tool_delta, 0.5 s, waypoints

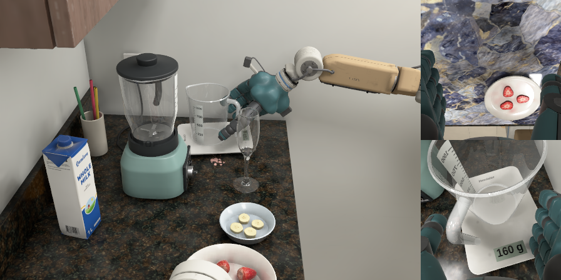R 57 643 1148, -73 68 8, 21 11 97, 140, tips 0 -85 180, 43 82 183, 14 82 183, -14 82 183, -43 82 183. L -17 663 316, 0 100 0, 8 0 100, 156, tips 0 97 180, 43 -93 183, 14 -93 183, -14 -93 183, -43 -93 183. Camera 723, 0 52 85, 100 1 0

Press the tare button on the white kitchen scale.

R519499463500498498516t500488500i500507501m500507501r500507501l500507501 L501501500500500500500
